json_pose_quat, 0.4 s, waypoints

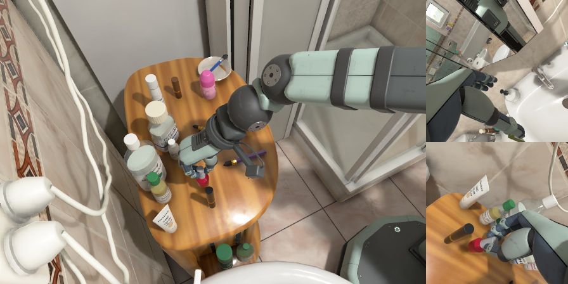R 520 -553 89, -1 1 -100, 87 -50 -1, 7, tips 12 28 104, 20 47 105, 5 49 105, -8 35 48. L 562 -21 333, 0 0 -100, -100 0 0, 81, tips 13 10 103, 18 -89 104, 3 -89 105, -11 -90 102. Camera 615 -310 640, -24 -44 -86, -82 57 -6
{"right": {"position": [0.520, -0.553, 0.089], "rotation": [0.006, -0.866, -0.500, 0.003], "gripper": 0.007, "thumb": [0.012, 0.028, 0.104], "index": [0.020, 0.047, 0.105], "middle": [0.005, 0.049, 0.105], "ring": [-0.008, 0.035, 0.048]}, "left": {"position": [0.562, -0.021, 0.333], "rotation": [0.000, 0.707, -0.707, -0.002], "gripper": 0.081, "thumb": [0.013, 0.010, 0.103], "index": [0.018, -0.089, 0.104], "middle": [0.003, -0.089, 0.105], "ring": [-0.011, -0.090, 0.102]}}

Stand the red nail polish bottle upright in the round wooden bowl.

{"right": {"position": [0.471, -0.577, 0.105], "rotation": [0.006, -0.928, -0.373, 0.005], "gripper": 0.000, "thumb": [0.013, 0.038, 0.101], "index": [0.019, 0.043, 0.103], "middle": [0.005, 0.044, 0.103], "ring": [-0.008, 0.036, 0.047]}, "left": {"rotation": [0.000, 0.707, -0.707, -0.001]}}
